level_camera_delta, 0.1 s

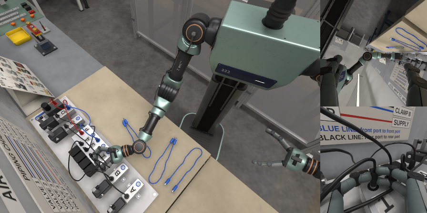R -307 880 203, -95 11 -29, -30 -5 95, 6, tips 0 -11 128, 12 11 130, -12 12 129. L 457 723 232, -75 34 57, -45 36 -82, 126, tips 0 75 145, 12 -74 147, -12 -74 147. Base. Camera 1780, 2 86 51, 100 -2 0

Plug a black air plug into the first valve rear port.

R500503499500500500494t500516489i500485492m500487493 L500500500500500500500 B500500500
